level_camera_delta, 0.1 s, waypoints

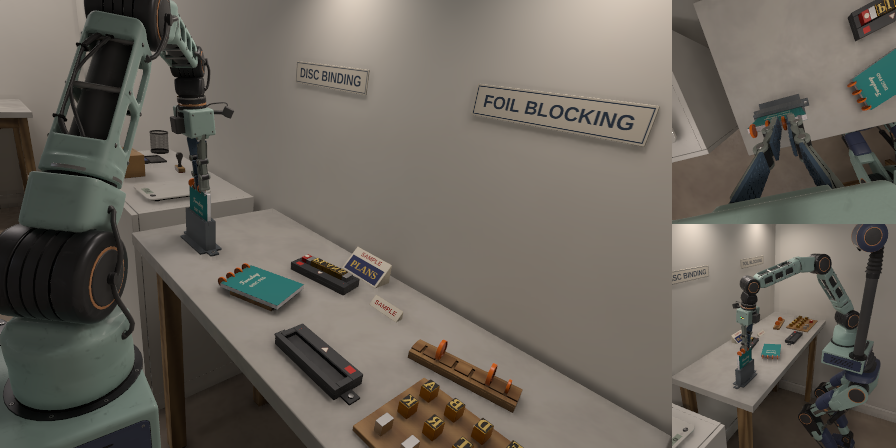R -306 314 992, 8 99 7, 66 0 -75, 13. Base. Camera 491, 4 37 93, 99 -10 0

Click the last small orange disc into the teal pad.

R500497500500500500500 B500500500
